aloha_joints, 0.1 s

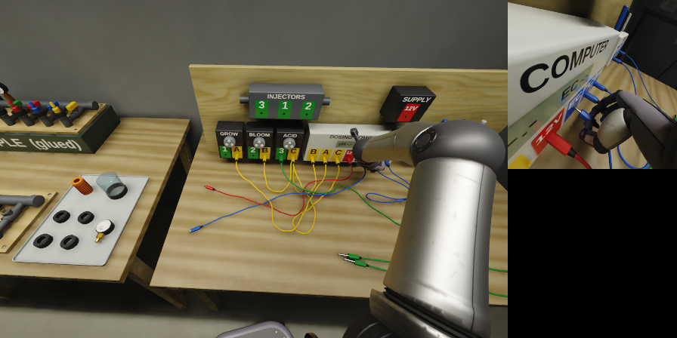R joints 125 36 -7 77 93 33 -32, 541 -515 55, 45 -4 -89, -22 -97 -7, 1, tips 15 29 90, 16 46 92, 6 38 52, -8 37 47. Torso joints 711. Base. Head -12 48. Camera 127 -18 603, 66 -14 -74, -21 -98 0
[2.181, 0.630, -0.126, 1.343, 1.627, 0.579, -0.558, 0.01, 0.015, 0.029, 0.090, 0.016, 0.046, 0.092, 0.006, 0.038, 0.052, -0.008, 0.037, 0.047, 0.711, 0.000, 0.000, 0.000, -0.209, 0.836]

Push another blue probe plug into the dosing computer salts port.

[2.180, 0.629, -0.123, 1.341, 1.630, 0.581, -0.562, 0.00, 0.019, 0.051, 0.076, 0.021, 0.026, 0.076, 0.006, 0.038, 0.053, -0.008, 0.037, 0.047, 0.711, 0.000, 0.000, 0.000, -0.208, 0.836]
